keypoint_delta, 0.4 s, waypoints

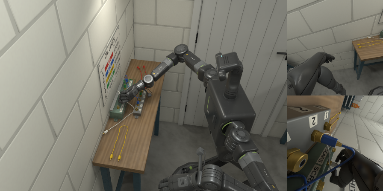R -161 1204 1255, -92 35 16, -18 -5 -98, 12, tips 16 28 106, 17 66 108, 6 45 67, -10 41 58, -22 40 53. L 131 1040 565, -3 94 34, 100 0 8, 96, tips 15 12 123, 21 -106 124, 4 -106 125, -13 -107 122, -28 -104 102. Base. Camera 1296, 0 69 73, 100 0 0

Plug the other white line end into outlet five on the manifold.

R523486496499501494501501503t501500500i500500500m500499507r500499507l500500506 L501500500498501500498499500 B500500500
